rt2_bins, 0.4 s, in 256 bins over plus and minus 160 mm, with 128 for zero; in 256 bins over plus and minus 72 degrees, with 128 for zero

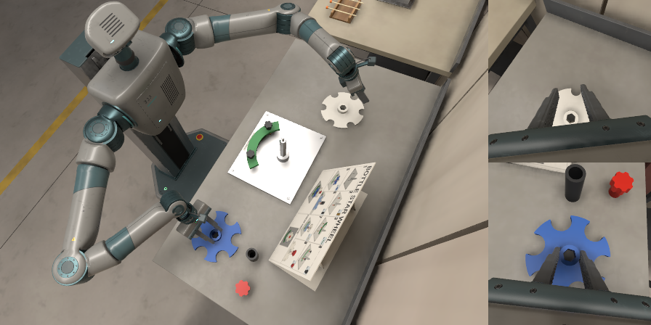R 507 -330 31, 41 -2 -91, -5 -100 0, 43. L 776 431 122, 40 28 -87, 57 -82 1, 49. Base. Camera 834 -398 1204, -29 30 -91, 87 49 -12

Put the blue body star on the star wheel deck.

0 128 129 139 128 128 128 189 128 128 128 128 128 128 157 128 128 128
